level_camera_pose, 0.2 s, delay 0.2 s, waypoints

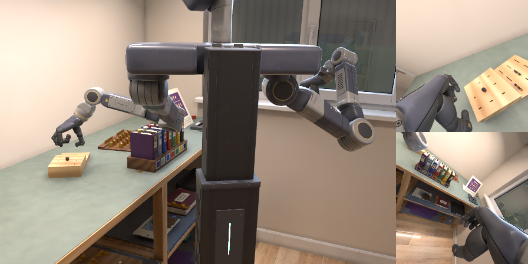R 436 300 1459, -2 99 14, -72 -11 68, 50, tips 15 14 124, 21 79 125, 4 79 125, -13 80 122, -27 82 109. L -497 469 1380, 0 100 0, 99 0 12, 28, tips 16 -17 107, 16 -77 107, 6 -43 74, -9 -40 66, -21 -39 60. Base. Camera 590, 0 28 96, 100 -2 0
R609575615498599514428489568050t500500500i500500500m500500500r500500500l500500500 L376617595500600500599500512028t500500500i500500500m500500500r500500500l500500500 B500500500

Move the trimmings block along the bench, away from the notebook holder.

R609575615498599514427489568050i500501500 L360623586500600499596500528029t500499500i500501500m500500499r500500499
